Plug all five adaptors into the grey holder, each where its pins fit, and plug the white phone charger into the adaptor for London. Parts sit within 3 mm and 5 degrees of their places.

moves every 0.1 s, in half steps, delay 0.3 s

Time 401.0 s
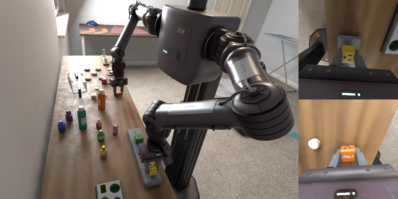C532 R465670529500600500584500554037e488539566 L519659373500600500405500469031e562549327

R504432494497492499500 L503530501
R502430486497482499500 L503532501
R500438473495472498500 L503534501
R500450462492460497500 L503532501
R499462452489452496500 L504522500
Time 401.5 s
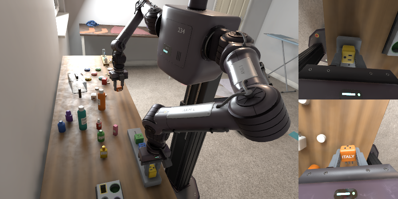C532 R465657529500600499583501556037e498533569 L519662373500600500405500469031e561551327

R497470444488448497500 L504512500502500499517
R498474441486446498500e487510500 L503506501
R503474443485444501500 L503502501
R503476443484444503500 L503500501
R503478443484446503500
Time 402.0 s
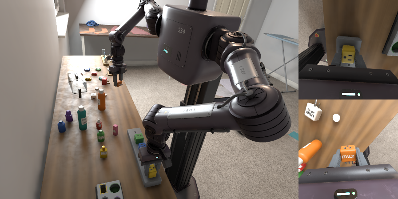C532 R465644518504600491555505583037e501531570 L519662373500600500405500469031e561551327

R503480443484448503500
R503480443482446504500
R503480443481446507500 L502492499e496490500
R503480441482448509500 L502484499
R503482441480448510500 L501468502501502502500
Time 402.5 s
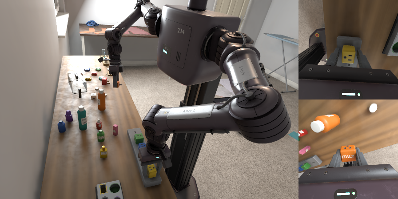C532 R465638501511597479500521598037e493534568 L519662373500600500405500469048e562551327

R503482441480448510500 L498450505502504504500
R505482442478450510500 L491432513505514506500
R503482443477450513500 L483422524511524508500
R503482443478450515500 L471420541515534513500
R503482441478450515500 L459422553518542518500e511472499
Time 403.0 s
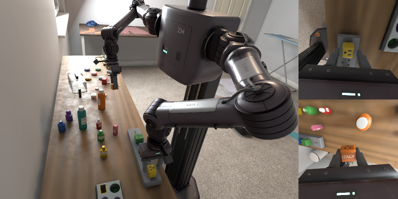C532 R465633486516594469455535582037e487536566 L519655373499600501405499470048e564547326

R503482443477450516500 L450426562518546524500e504472500
R503482443477452516500 L446430568518548527500
R505482442476452518500 L444434573516548528500
R504484440474452519500 L441438575517548532500
R505486442474454519500 L441442575515546535500
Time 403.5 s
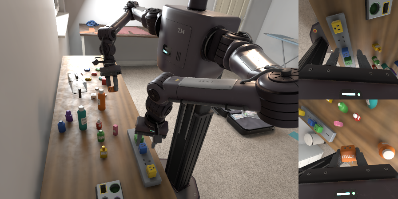C532 R466629469521588459418539542037e478540562 L509634385487598517401486503048e569539326

R505484442475456521500 L440446578513544536500e465494506
R508484443474456524500 L439452581511544537500e458496505
R508484443474456524500 L436458580510542539500e453506509
R511486444474458524500 L440470578508538540500e453514509
R511488450475462521500 L446482573508534539500e452518512
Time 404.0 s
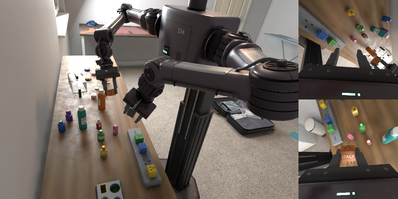C532 R467624453527582449404526492037e469544556 L492617406471587540421455541048e562536327

R509492460479472517500e476502478 L457492558505526533500
R510494471485480514500e482502482 L471500541503516525500
R507494483491488509500 L484504523502510514500
L495504509
R504498498498498501500 L502500504501500502500
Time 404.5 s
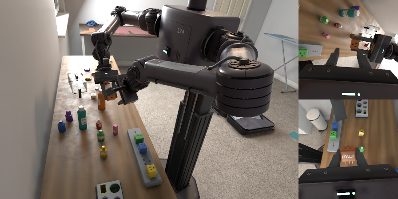C532 R469621438531574441412500453037e462546550 L476609427461571558460430559048e549539330

hold
hold
hold
L499506503
L495512507
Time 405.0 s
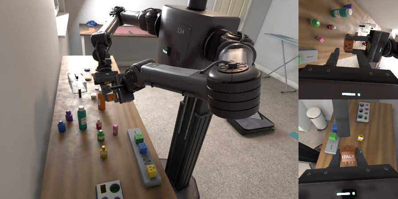C532 R469621436532573440415494448037e461547549 L474610430458568560468427560048e546541331

L490518516
L484524523500502500500
L482530527
L482530527
L486524522
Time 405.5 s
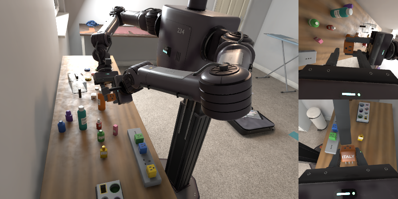C532 R469621436532573440415494448037e461547549 L472613433459568561467427560048e543543332

L492516515498500501460
L497508508498500501460
L502502504500500500460
hold
L504500498501500502463
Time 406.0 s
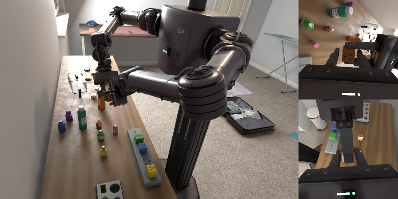C532 R469621436532573440415495448037e461547549 L467620439459569560468427561048e535548337

L504500498
hold
hold
R503498501500500500527 L504498498500500500500
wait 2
L502500499
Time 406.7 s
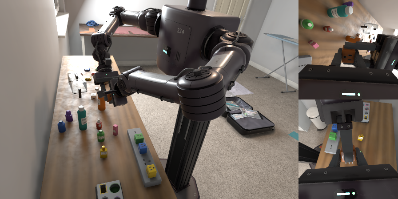C532 R469621436532573440415494448037e461547549 L467620439459568560468427561031e534548337

hold
hold
hold
hold
R503498501 L504496498
R500490504 L508490494
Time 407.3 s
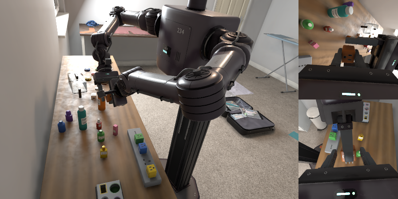C532 R469621436532573440415494448064e461547549 L467621439459568560468427561031e534548337

R495482513502502499500 L514484487500498500500
R489474532505506497500 L522480481499494494500
R483470553509510496500 L528478475498490487500
R477476576515520490500 L535484476498486481500
R473484595522528485500 L541494478497480475500e508476494
R471500610527536482500 L542508486497474470500e494482505
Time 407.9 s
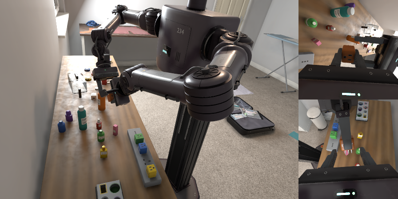C532 R467617442531574441413497451064e464545552 L470617436459570559464429560031e537546335

R470514617531542481500 L541522493493470468500
R471522619532546480500 L540528496493468468500
R472526620533546482500e546492522 L539530497493466468500
R473528620531548485500 L538532500491464469500
R475530619529550486500 L536534500490464469500
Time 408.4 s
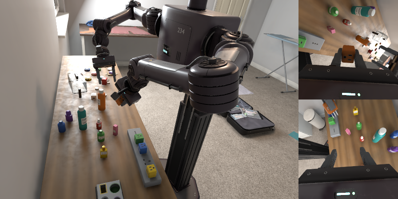C532 R458616471525583450403520484064e481539564 L481619432467582547434445550031e538542335

R475532619530550488500 L536534500489464472500
R472532618531550490500e523494507 L535534499488462475500
R472534618529550491500 L533536500488460475500e454508538
R474536617525552492500 L531538500487462477500
R474538617524554495500 L529538499485462478500
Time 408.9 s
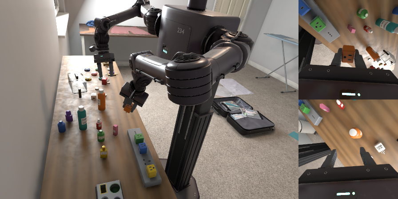C532 R450625504517592465412531537064e495535569 L490629432479593530408471526031e527543342

R476540616525554497500e502500499 L529538499486460480500
R475542614524552499500e497506499 L524538499485460483500
R474546612523552502500e493506499 L519536498483464484500e463508551
R477552609521554503500e486508498 L514530498487470486500e466490550
R478556602520554504500e478512495 L511522499489478492500e477494535
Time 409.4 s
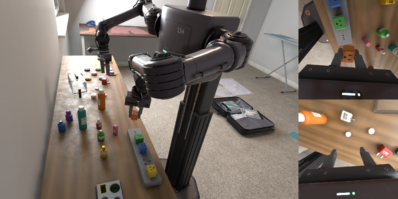C532 R442636537510598481445521581064e499533569 L498640432492599511401493491031e516548353

R481556585518548505500 L508512498494486496500
R486550562516538506500 L505504497
R492536539512526506500 L504500498499498498500
R496522520506516504500 L504500498
R500510509
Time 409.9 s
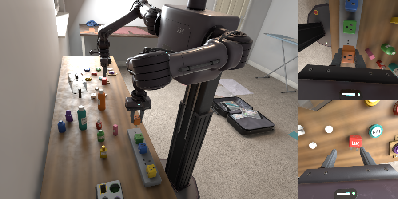C532 R436651565502600497491504599064e495535569 L500646432500600500405500469031e509549364

R501502502501502502500
hold
hold
R503502496 L502506499501500502500
R502510495 L502514499
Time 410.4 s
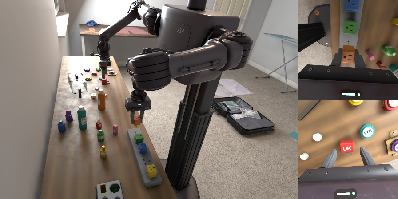C532 R434656570500600501501499600064e491537568 L500647432500600500405500469031e508549364

R500518496 L503524501
R500524496497500499500 L501532502
R501530497 L501534502
R502532499 L502534499
R502528499 L504526498
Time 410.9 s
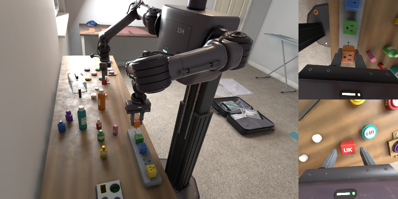C532 R434659569500600501501499600064e490537567 L500651432500600500405500469031e509551365

R502522499501500502460 L504516498
R504514498501500502460 L503510501
R502508499500500500460 L501506502
hold
R502500499500500500460
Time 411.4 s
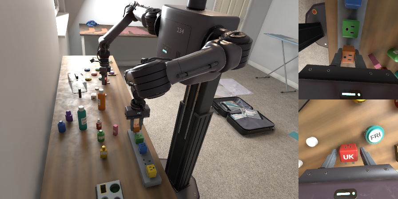C532 R434668568500600500501500600064e484540565 L500658432500600500405500469031e509556366

R504498498500500500490
R504498498500500500490
R502498499500500500490
hold
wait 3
R502488499 L500508500
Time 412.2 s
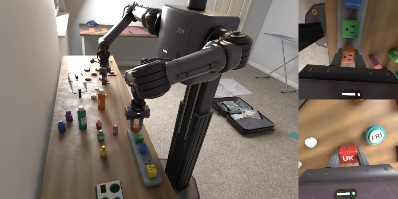C532 R434668568500600500502500600043e482540564 L500659432500600500405500469031e509556366

R502474499 L500516500
R504456500 L502522499
R504438498e542488518 L502526499
R505426491498494501500e545492514 L500532500
R506422484496488497500 L500538500e500518509
R509428469494480496500 L500532500e499512507
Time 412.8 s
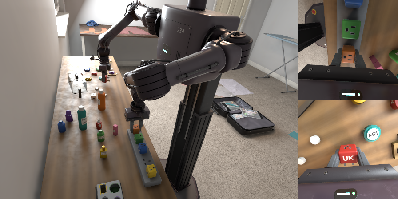C532 R434661569500600500501500600043e486539566 L500661432500600500405500469031e509558367

R510438453491472495500
R513448440489466496500 L502522499
R516456428487464495500 L502510499501500502531
R520462422485462496500 L502504499
R523466420486462498500e508502503 L503500501
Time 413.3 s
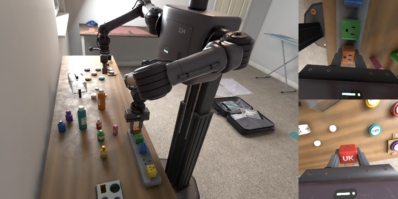C532 R437642560502600495483506598043e497534569 L500662432500600500405500469031e509558367

R525470419487464500500
R524472417485464501500
R525474414484462499500 L502500499500500500500
R523476415483462502500 L502498499
R523480415483464502500e486508498 L502492499
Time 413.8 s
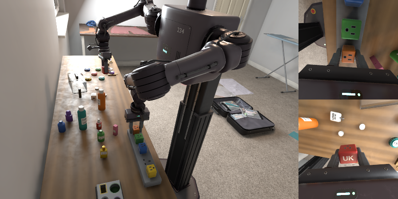C532 R442632536509598482447519582043e500533570 L500662432499600500405500469053e509558367

R523480415484464503500e483512497 L502482499
R525480414482464504500e480510494 L502468499501502502500
R525480414482466504500e478508495 L502452499504504503500
R524482415483466506500e476512496 L499438498507512505500
R525484414481464507500 L496430495509524509500
